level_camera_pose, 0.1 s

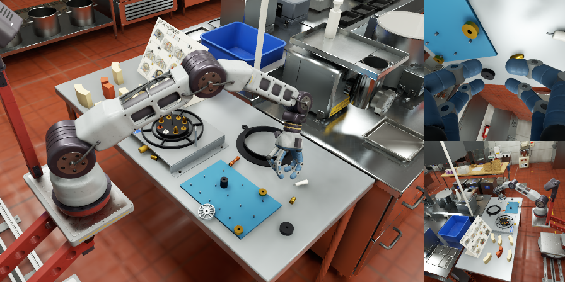R 277 915 909, -12 85 -51, 91 31 29, 25, tips 18 -21 131, 18 21 130, -18 23 146, -18 -22 146. Base. Camera 1012, 2 65 76, 100 -3 0
R569729477488585449591531529025t500500500i500500500m500500500r500500500 B500500500

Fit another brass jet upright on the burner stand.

R575733477487590459599514499025
